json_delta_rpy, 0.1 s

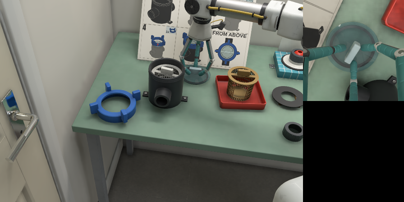R 773 -147 829, 0 0 -100, -87 49 0, 34, tips 0 -23 200, 20 12 199, -20 12 200. Camera -50 334 1518, 70 -26 -67, -34 -94 1

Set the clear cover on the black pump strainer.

{"arm": {"grip": 0.12, "thumb": {"thumb_x": 0.0, "thumb_y": 5.9, "thumb_z": 0.0}, "index": {"index_x": -5.1, "index_y": -3.0, "index_z": 0.0}, "middle": {"middle_x": 5.0, "middle_y": -3.0, "middle_z": 0.0}}}
